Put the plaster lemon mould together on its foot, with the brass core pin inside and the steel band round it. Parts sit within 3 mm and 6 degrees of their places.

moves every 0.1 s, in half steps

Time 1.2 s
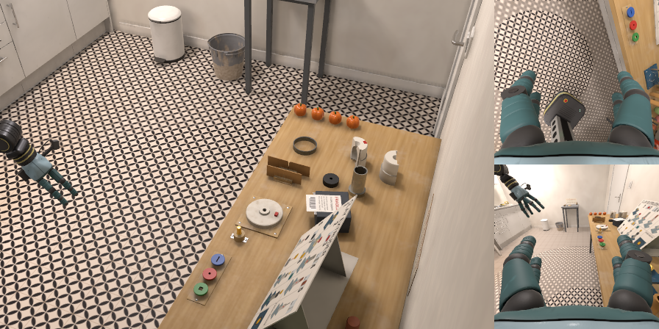C542 R383757387532507594594504467112t519434631i519566631m481566631r481434631e318812322 L358760514544590500562470428112t519566631i519434631m481434631r481566631e259720510

R498498499 L498498499
B500501500
B500504498
B501507496
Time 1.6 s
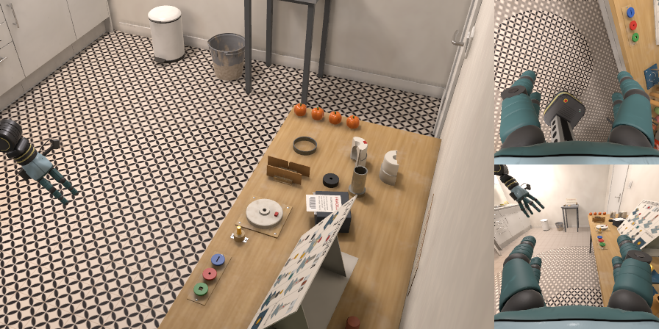C542 R383757387533507594594504467112t519434631i519566631m481566631r481434631e318812322 L359760514543590499562470428112t519566631i519434631m481434631r481566631e259720511

R498500499 B502511495
B502515494
R498500499 L498500499 B503519492
B503523489
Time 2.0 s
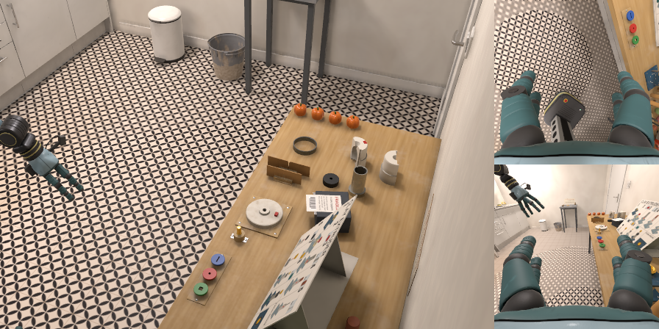C542 R384757391535507594594504465112t519434631i519566631m481566631r481434631e318812328 L362760519543590498560470426112t519566631i519434631m481434631r481566631e262720517

B504527488
B504530486
B505533485
B506536483
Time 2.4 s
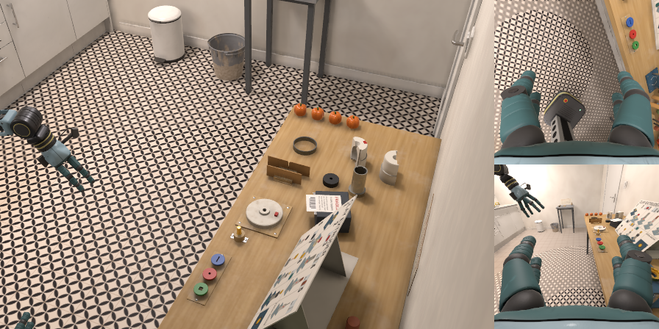C542 R385757400539507592592504461112t519434631i519566631m481566631r481434631e316812338 L369760529543590497557470424112t519566631i519434631m481434631r481566631e268720530

B506540482
B507543480
B507546479
B508549478
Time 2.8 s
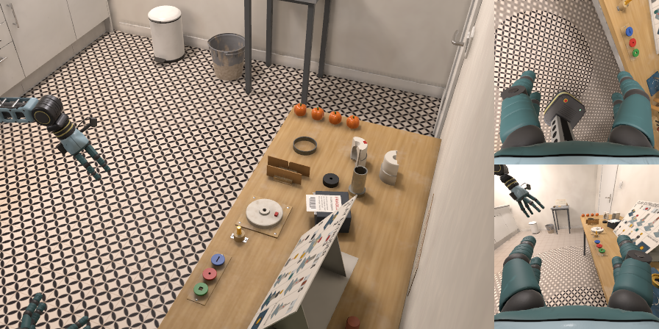C542 R388757412544507590590504456112t519434631i519566631m481566631r481434631e316812354 L379760541543590494553470421112t519566631i519434631m481434631r481566631e279720548

B508552477
B508555475
B509557474
B510559473
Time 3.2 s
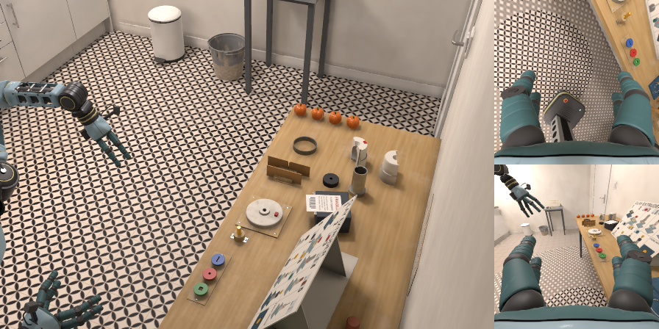C542 R392757427550507586586504449112t519434631i519566631m481566631r481434631e316812374 L393760557543590491547470417112t519566631i519434631m481434631r481566631e293720570

B510561472
B510564471
B510566470
B511567469
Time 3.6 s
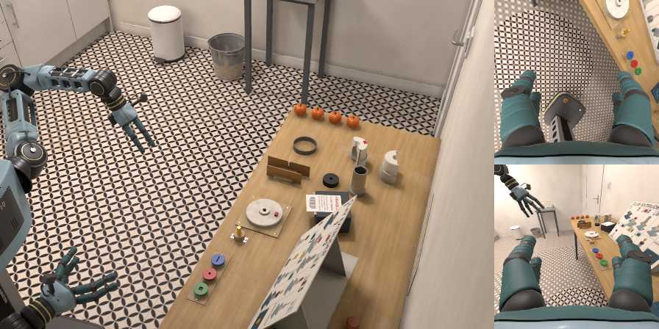C542 R399757444558507581581504442112t519434631i519566631m481566631r481434631e318812397 L411760573542590487540470413112t519566631i519434631m481434631r481566631e312720594

B511568468
B512570468
B512571468
B512572467
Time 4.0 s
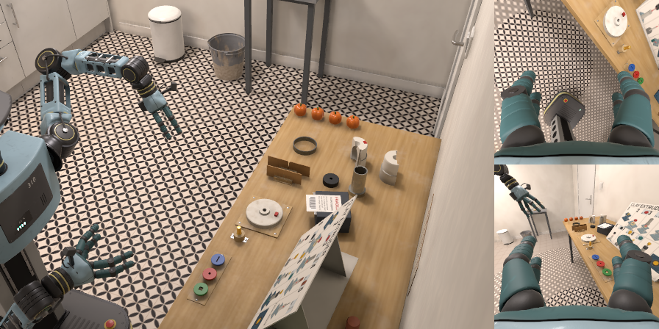C542 R408757462565507576576504435112t519434631i519566631m481566631r481434631e323812422 L432760589540590483531470410112t519566631i519434631m481434631r481566631e335720619

B512573467
B512574466
B512574466
B512574466
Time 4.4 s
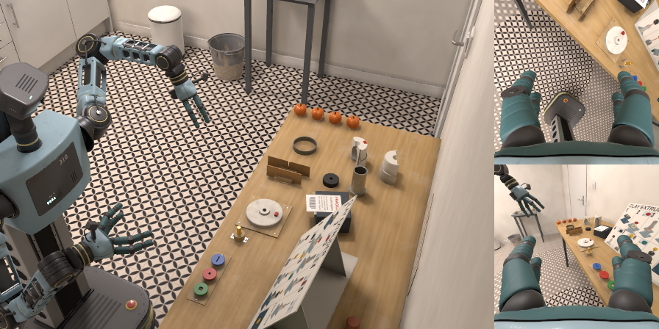C542 R418757479572507569569504428112t519434631i519566631m481566631r481434631e330812448 L455760604538590479522469407112t519566631i519434631m481434631r481566631e361720643

B513574467
B513574466
B512574466
B512573467
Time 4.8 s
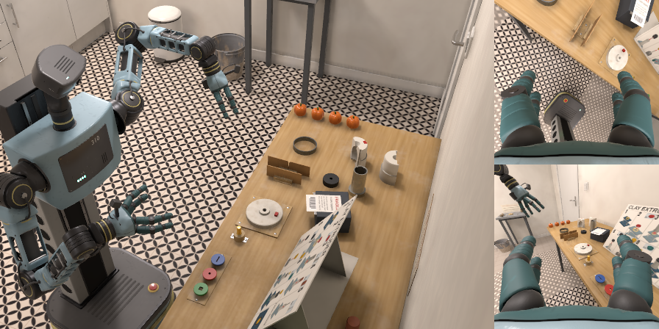C542 R431757496579507561561504421112t519434631i519566631m481566631r481434631e340812474 L480760616536590476513470406112t519566631i519434631m481434631r481566631e391720665

B512572467
B512571467
B511570468
B511568469
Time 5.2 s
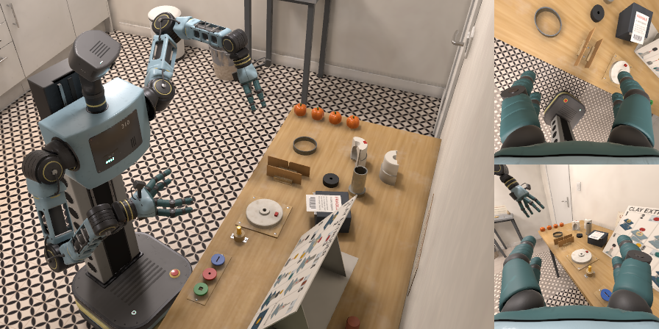C542 R445757510584507554554504416112t519434631i519566631m481566631r481434631e352812497 L505760625534590473504470405112t519566631i519434631m481434631r481566631e421720683

B511567470
B511565470
B510563471
R498500499 B510561472
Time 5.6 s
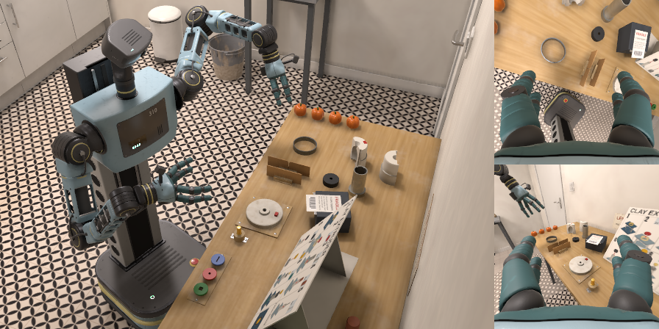C542 R459757522588507546546504411112t519434631i519566631m481566631r481434631e365812517 L528760632531590470496470405112t519566631i519434631m481434631r481566631e450720696

B509559473
B509557474
B508555475
B508552477
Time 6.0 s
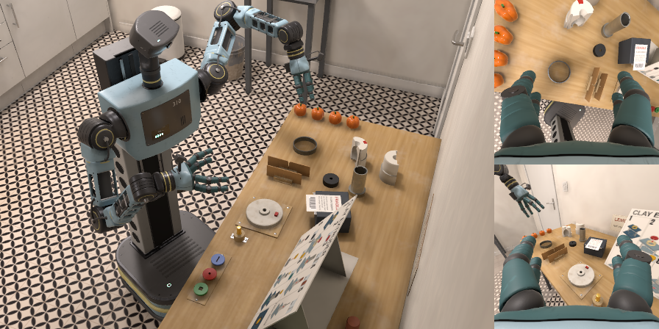C542 R471757532592507539539504408112t519434631i519566631m481566631r481434631e378812535 L549760636529590467488470405112t519566631i519434631m481434631r481566631e476720706

B508548478
B507545479
B507543480
B506540482
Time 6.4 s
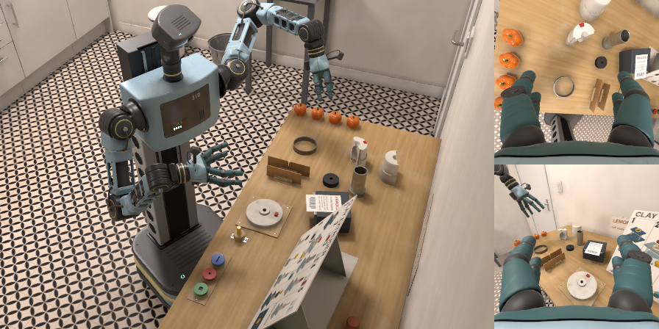C542 R482757539594507534534504406112t519434631i519566631m481566631r481434631e389812547 L565760638527590466483470406112t519566631i519434631m481434631r481566631e498720712

B505536484
B504533485
B504529486
B504526488
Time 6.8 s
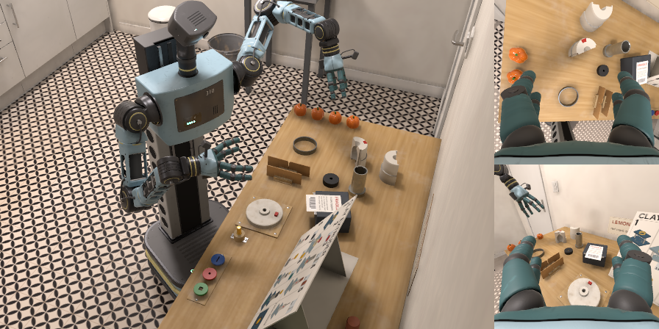C542 R489757544595507530530504405112t519434631i519566631m481566631r481434631e398812556 L577760639525590465479469407112t519566631i519434631m481434631r481566631e514720716

B504522490
B503519492
B502514494
B501511495
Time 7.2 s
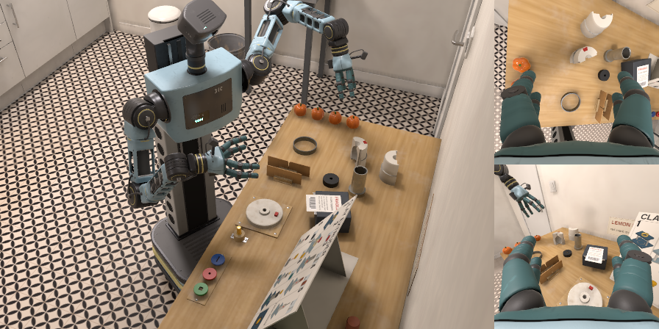C542 R494757546596507528527504404112t519434631i519566631m481566631r481434631e403812561 L584760639524590464477469408112t519566631i519434631m481434631r481566631e523720718

B501507497
hold
hold
hold
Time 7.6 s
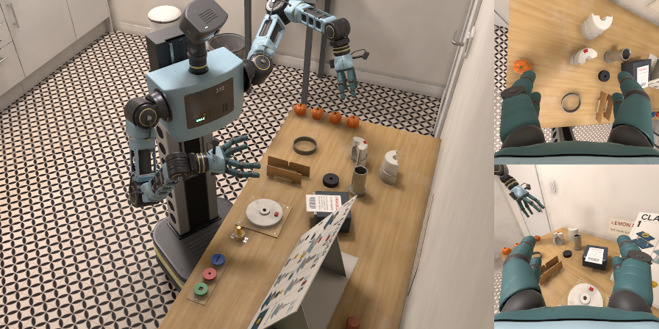C542 R495757546596507527527504404112t519434631i519566631m481566631r481434631e404812562 L585760639524590464476470408112t519566631i519434631m481434631r481566631e525720719

hold
hold
R496508494501502509500t500503500i500497500m500497500r500503500
R494516487504506519500t500512500i500488500m500488500r500512500
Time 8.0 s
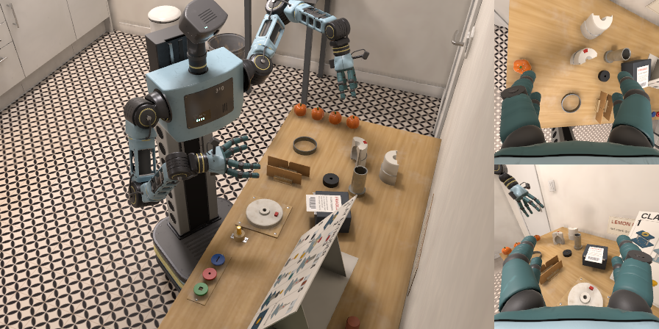C542 R494758546596509527527505404112t519436631i519564631m481564631r481436631e404812562 L585760639524590464476469408112t519566631i519434631m481434631r481566631e525720719

R492528477507510531500
R490534470509514538500t500511500i500489500m500489500r500511500
R490538466509516542500t500511499i500490499m500490499r500510499
R488538463509518544500t500511500i500489500m500489500r500511500
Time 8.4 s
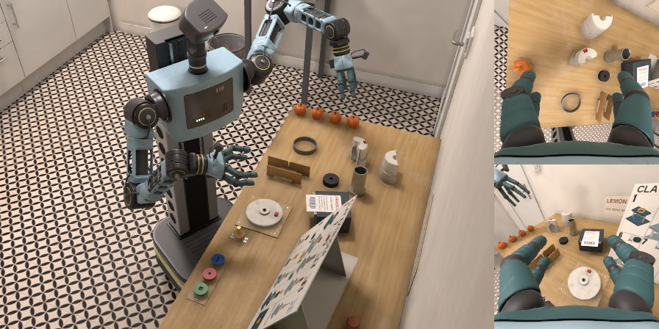C542 R493764541594528521518514403082t519452631i519550631m481550631r481450631e402808556 L585760639524590464476470408112t519566631i519434631m481434631r481566631e525720719

R488536463509522544500t500511500i500489500m500489500r500511500
R488536463509524544500t500512500i500488500m500488500r500512500
R488536463508526542500t500512500i500489500m500489500r500511500
R488536463508528542500t500512500i500489500m500489500r500511500
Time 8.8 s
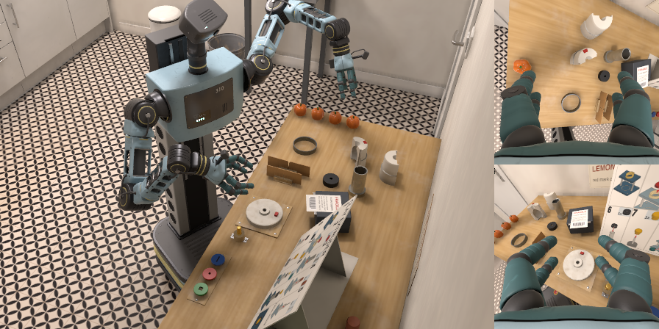C542 R492770534587549511501521402054t519467631i519537631m481537631r481463631e400803549 L585760639524590464476470408112t519566631i519434631m481434631r481566631e525720719

R489536461506530541500t500512500i500488500m500488500r500512500
R490538464504530540500t500505500i500488500m500488500r500512500
R490538464502532539500t500505500i500494500m500494500r500506500
R491540467501534537500t500504500i500494500m500494500r500506500
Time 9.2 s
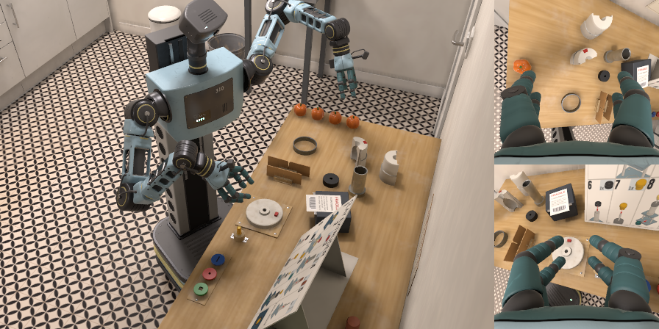C542 R490777528574567499479521405034t519475631i519526632m481526632r481474632e400798543 L585760639524590464476470408112t519566631i519434631m481434631r481566631e525720719

R491544467499536536500t500505499i500494498m500494498r500506498
R493546469498536533500t500511497i500483495m500483495r500517495
R492550471498538533500t500501500i500499500m500499500r500501500
R493554474497538531500t500497501
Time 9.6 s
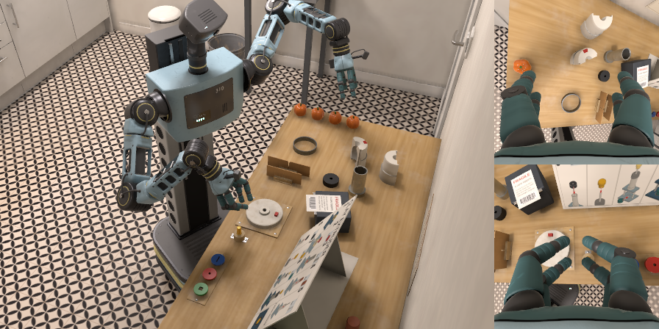C542 R489785522558580485456515411019t519482630i519517630m481517630r481483630e402795540 L585760639524590464476470408112t519566631i519434631m481434631r481566631e525720719

R494560476495540530500
R495564481492538527500
R496562488491534524500
R496556494493528519500
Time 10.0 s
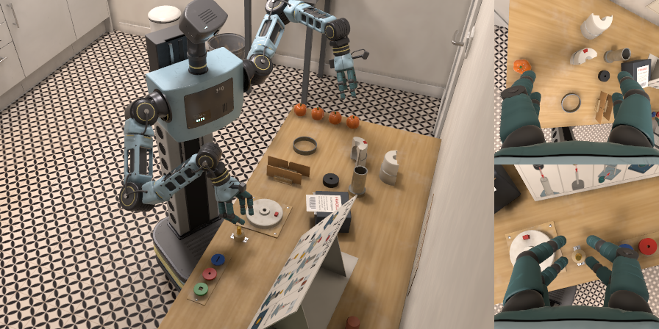C542 R488796519541586471438504422028t519478631i519522631m481522631r481478631e405794540 L585760639524590464476470408112t519566631i519434631m481434631r481566631e525720719

R497538497
R498520499498508506500
hold
R497500501
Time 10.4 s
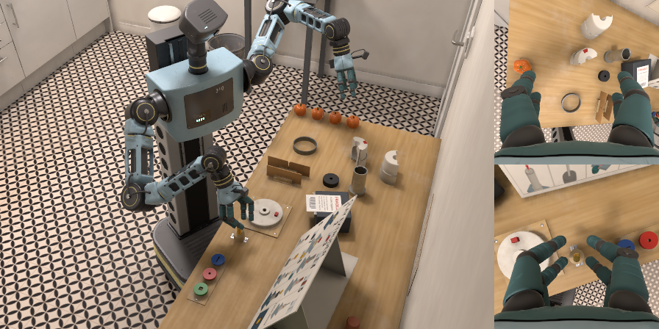C542 R488799519536588468433500425028t519478631i519522631m481522631r481478631e406795541 L585760639524590464476470408112t519566631i519434631m481434631r481566631e525720719

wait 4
R496498500
hold
hold
hold
R499514502
R499528504498502499500
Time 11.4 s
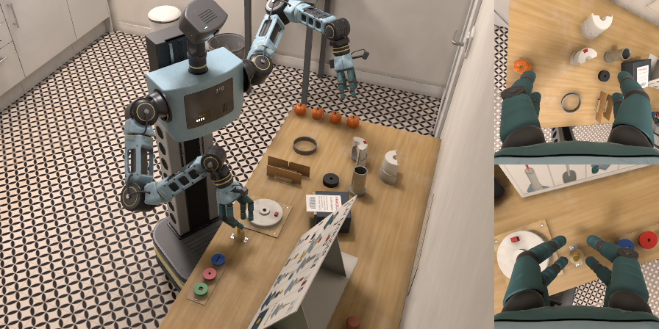C542 R488800519536588468433500425028t519478631i519522631m481522631r481478631e406795541 L585760639524590464476470408112t519566631i519434631m481434631r481566631e525720719

R499540504
R499540502
R497540501
R497536501
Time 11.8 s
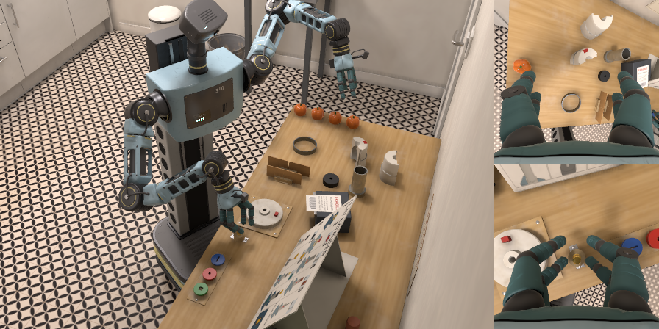C542 R488806519536587467433500426028t519478631i519522631m481522631r481478631e403797543 L585760639524590464476470408112t519566631i519434631m481434631r481566631e525720719

R497526501
hold
hold
hold
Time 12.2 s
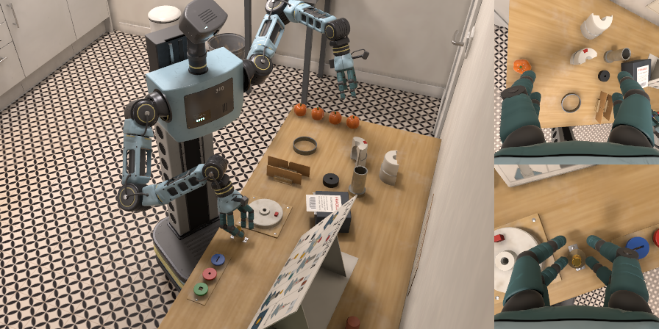C542 R488809519536587467433500426028t519478631i519522631m481522631r481478631e402798544 L585760639524590464476470408112t519566631i519434631m481434631r481566631e525720719

hold
Rt500505500i500495500m500495500r500505500
hold
Rt500505500i500495500m500495500r500505500
Rt500505500i500495500m500495500r500505500
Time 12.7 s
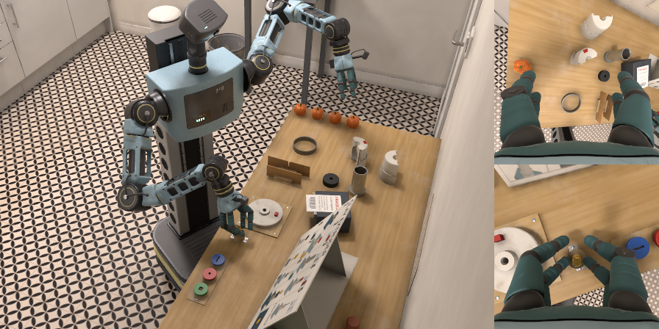C542 R488809519536587467433500426019t519483631i519518631m481518631r481482631e402798544 L585760639524590464476470408112t519566631i519434631m481434631r481566631e525720719

Rt500505500i500495500m500495500r500505500
Rt500505500i500495500m500495500r500505500
Rt500505500i500495500m500495500r500505500
Rt500505500i500495500m500500499r500501500
